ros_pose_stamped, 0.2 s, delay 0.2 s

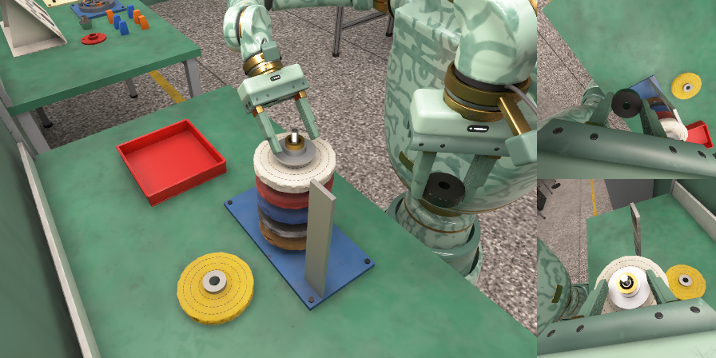R 416 -19 265, -9 73 -67, 99 13 1, 66. L 342 234 347, -1 0 -100, 85 -52 -1, 45. Base. Camera 642 450 675, -25 -67 -70, -92 38 -4
right_pose: {position: {x: 0.4159, y: -0.0185, z: 0.2647}, orientation: {x: -0.600, y: -0.690, z: -0.269, w: 0.302}}
right_gripper: {position: 0.0662}
left_pose: {position: {x: 0.3418, y: 0.2344, z: 0.3468}, orientation: {x: -0.872, y: -0.489, z: 0.004, w: 0.003}}
left_gripper: {position: 0.0452}
base: {forward: 0.0000, left: 0.0000, turn_left: 0.000}

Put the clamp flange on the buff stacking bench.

right_pose: {position: {x: 0.4153, y: -0.0182, z: 0.2613}, orientation: {x: -0.600, y: -0.690, z: -0.269, w: 0.302}}
right_gripper: {position: 0.0310}
left_pose: {position: {x: 0.3418, y: 0.2343, z: 0.3473}, orientation: {x: -0.872, y: -0.489, z: 0.004, w: 0.003}}
left_gripper: {position: 0.0351}
base: {forward: 0.0000, left: 0.0001, turn_left: 0.000}
